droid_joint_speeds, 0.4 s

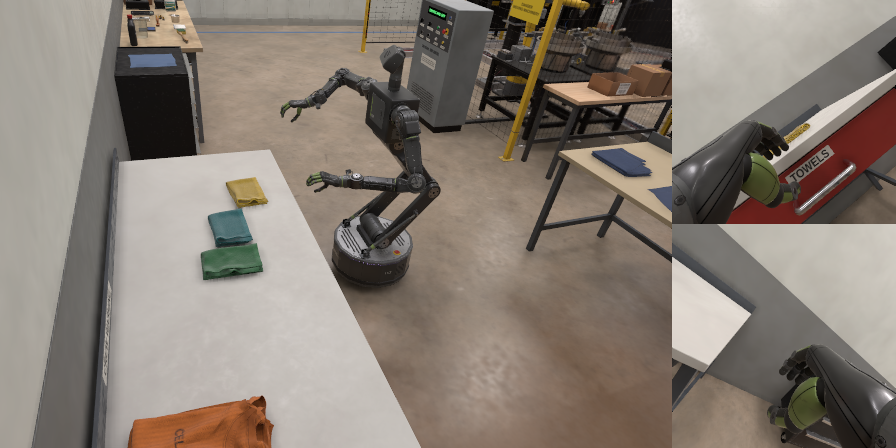R joints 61 83 -75 129 10 -55 85, 494 -347 954, 50 -7 -86, 85 -13 50, 47, tips 15 16 124, 21 78 125, 4 78 125, -13 78 122, -27 80 110. L joints -2 42 -23 108 132 12 -94, 514 218 827, 73 -22 -65, -62 18 -76, 48, tips 15 -15 125, 21 -78 126, 4 -78 126, -12 -78 122, -27 -81 109. Torso joints 386. Base. Camera 1164 2078 2001, -32 -75 -58, -94 34 8

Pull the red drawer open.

[0.00, 0.00, 0.00, 0.00, 0.00, 0.00, 0.00, 0.50, 0.000, 0.000, 0.000, 0.000, 0.000, 0.000, 0.000, 0.000, 0.000, 0.000, 0.000, 0.000, 0.000, 0.000, 0.000, -0.13, -0.98, 0.38, -0.35, -1.17, -0.11, 0.27, 0.50, 0.000, 0.000, 0.000, 0.000, 0.000, 0.000, 0.000, 0.000, 0.000, 0.000, 0.000, 0.000, 0.000, 0.000, 0.000, 0.000, 0.000, 0.000, 0.000]
